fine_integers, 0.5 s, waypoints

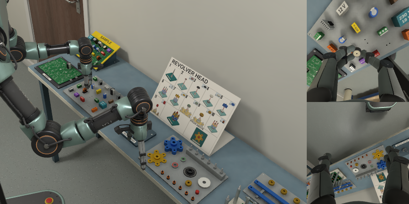R 509 -359 243, 0 0 -100, 0 100 0, 126, tips 0 -75 146, 12 74 147, -12 74 147. L 436 311 63, 1 4 -100, -27 -96 -4, 13, tips 0 15 146, 12 -15 147, -12 -15 147. Base. Camera 229 -1244 1245, 27 72 -64, 95 -30 6
50913,-35922,24290,5,-31394,-37,12610,0,-7489,14558,1152,7363,14674,-1151,7363,14674,43612,31055,6261,-30741,4203,-84,1264,0,1499,14552,1151,-1459,14701,-1152,-1490,14670,0,0,0

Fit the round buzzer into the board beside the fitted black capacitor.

50908,-35756,24344,3,-31405,-13,12610,0,-7487,14560,1151,7360,14675,-1152,7360,14675,40723,44388,7020,-26671,16244,-217,8,0,576,14167,1151,-794,14479,-1151,-851,14459,-9,-14,-6
